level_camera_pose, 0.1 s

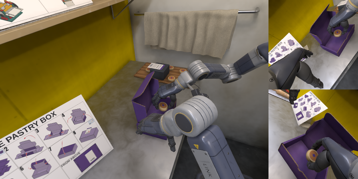R 81 528 527, -17 99 3, -99 -17 3, 44, tips 15 16 124, 23 74 125, 7 77 125, -10 41 60, -21 40 54. L 29 446 299, 0 100 0, 67 0 -74, 96, tips 15 12 123, 21 -106 124, 4 -106 125, -13 -107 122, -28 -104 102. Base. Camera 640, -7 61 79, 99 12 0
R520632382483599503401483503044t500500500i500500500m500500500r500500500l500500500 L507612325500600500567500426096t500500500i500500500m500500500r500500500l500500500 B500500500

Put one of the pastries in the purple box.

R513633376473596506405473514030t500505500i500498500m500498500 Li500501500m500501500r500500499l499500500
